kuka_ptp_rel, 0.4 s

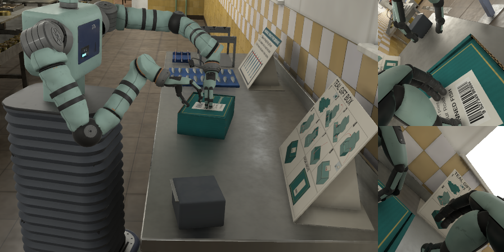R joints 29 15 -36 124 13 -105 77, 482 -73 137, 49 -1 -87, 87 -2 49, 35, tips 13 16 104, 18 63 105, 3 63 105. L joints 80 46 -80 85 120 -52 -20, 514 50 91, 1 0 -100, -19 98 -1, 39, tips 13 -14 104, 17 -65 105, 3 -65 105. Torso joints 299. Base. Camera 712 -1404 610, -17 91 -39, 98 19 3

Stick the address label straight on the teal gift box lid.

R: PTP_REL {A1 7.43, A2 -2.85, A3 19.59, A4 -5.77, A5 24.42, A6 -14.49, A7 -8.44}
R: GRIP(62.4)
R: SET_thumb({thumb_x -0.1, thumb_y -13.7, thumb_z 0.1})
R: SET_index({index_x 0.0, index_y 13.0, index_z 0.1})
R: SET_middle({middle_x 0.0, middle_y 12.7, middle_z 0.1})
L: PTP_REL {A1 1.59, A2 2.74, A3 -0.26, A4 5.12, A5 -1.10, A6 0.31, A7 3.75}
L: GRIP(40.1)
L: SET_index({index_x 1.0, index_y -0.7, index_z 0.0})
